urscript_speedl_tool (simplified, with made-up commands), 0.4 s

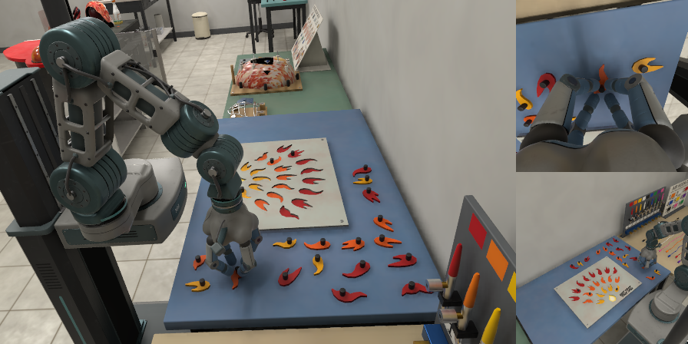R -100 611 608, -1 100 0, -60 -1 80, 19, tips 0 -19 157, 19 0 157, 0 19 158, -20 0 157. Base. Camera 642, -5 53 85, 100 9 0

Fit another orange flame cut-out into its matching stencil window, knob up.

speedl(in_tool([-0.001, 0.000, 0.014, 0.00, 0.00, 0.00]), a=5)
rq_move(249)
set_thumb([0.000, 0.016, 0.000])
set_index([-0.014, 0.000, 0.000])
set_middle([0.000, -0.015, 0.000])
set_ring([0.012, 0.000, 0.000])
set_base([0.000, 0.000, 0.000])
